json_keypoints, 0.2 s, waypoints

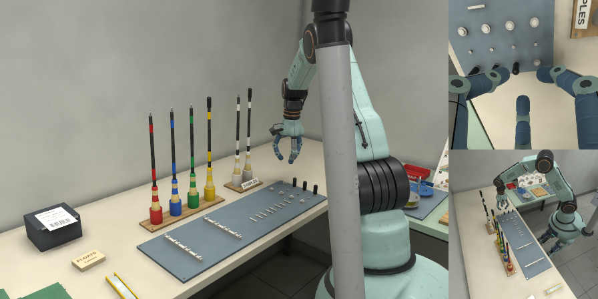R 401 -316 125, 1 0 -100, 80 -60 1, 37, tips 0 -26 146, 23 13 147, -23 13 146. Base. Camera -342 762 603, 67 -67 -33, -71 -71 1
{"arm": {"points": [400.0, -315.8, 245.3, 378.4, -298.6, 125.1, 423.8, -332.8, 125.5], "thumb": [0.0, -26.5, 146.3], "index": [22.9, 13.0, 146.7], "middle": [-23.0, 12.9, 146.3]}, "base": [0.0, 0.0, 0.000]}

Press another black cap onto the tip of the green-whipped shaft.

{"arm": {"points": [387.5, -336.7, 209.8, 365.5, -318.8, 89.7, 410.3, -354.6, 89.9], "thumb": [0.0, -27.2, 146.3], "index": [22.9, 12.9, 146.7], "middle": [-22.9, 13.2, 146.4]}, "base": [-0.2, -0.1, 0.000]}
